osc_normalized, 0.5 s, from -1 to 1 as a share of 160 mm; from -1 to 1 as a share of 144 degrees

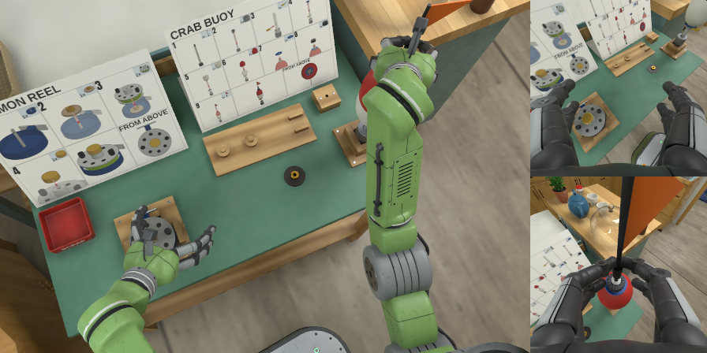R 578 -460 443, 50 -63 -60, -74 -67 8, 0, tips 19 -8 146, 18 8 146, -18 27 146, -18 -28 147. L 537 59 273, 54 -55 -64, -71 -70 0, 124, tips 19 70 147, 18 -70 146, -18 -70 147, -18 70 147. Camera 281 -1 1157, 28 -16 -95, -48 -87 0

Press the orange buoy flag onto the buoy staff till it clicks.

[0.005, 0.000, -0.078, 0.000, 0.000, 0.000, 1.00, 0.000, 0.000, 0.000, 0.000, 0.000, 0.000, 0.000, 0.000, 0.000, 0.000, 0.000, 0.000, 0.000, 0.000, 0.000, 0.000, 0.000, 0.000, -0.97, 0.000, 0.000, 0.000, 0.000, 0.000, 0.000, 0.000, 0.000, 0.000, 0.000, 0.000, 0.000]
